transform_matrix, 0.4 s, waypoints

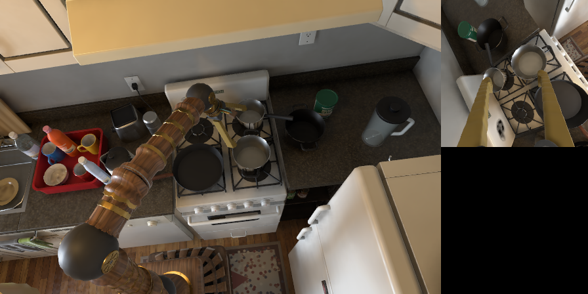R 619 -423 275, 15 -35 -93, -87 39 -29, 140. Camera -27 -409 1356, 46 5 -89, -9 -99 -11
matrix: -0.459 -0.875 0.154 0.619 -0.855 0.388 -0.345 -0.423 0.242 -0.290 -0.926 0.275; gripper: 0.140

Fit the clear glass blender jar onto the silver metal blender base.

matrix: -0.789 -0.602 0.120 0.612 -0.605 0.728 -0.323 -0.516 0.107 -0.327 -0.939 0.262
